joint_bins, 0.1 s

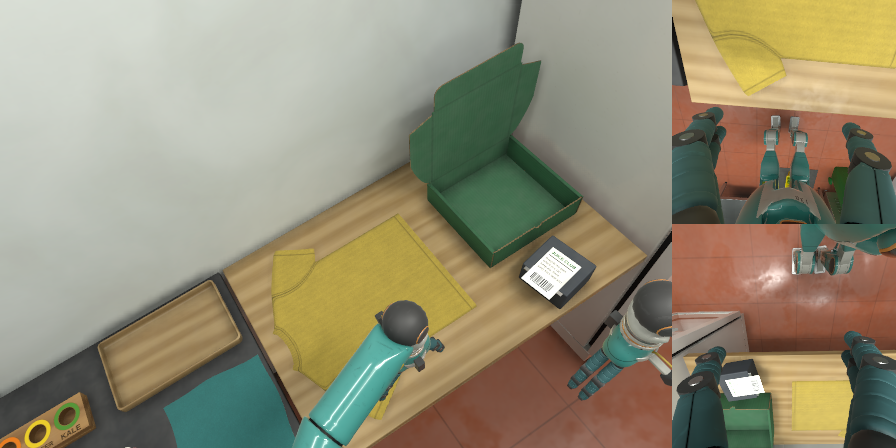R joints 41 134 28 125 -33 92 145, 287 -236 260, 0 0 -100, 0 100 0, 126, tips 0 -75 146, 12 74 147, -12 74 147. L joints 134 48 -78 90 -70 96 -18, 500 34 175, 0 0 -100, 0 -100 0, 126, tips 0 75 145, 12 -74 147, -12 -74 147. Torso joints 365. Base. Camera 232 201 1189, 52 -19 -83, -54 -83 -15

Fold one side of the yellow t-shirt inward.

128 128 128 128 128 128 128 255 128 128 128 128 128 128 128 128 128 128 129 129 132 129 127 131 255 128 128 128 128 128 128 128 128 128 128 133 128 128
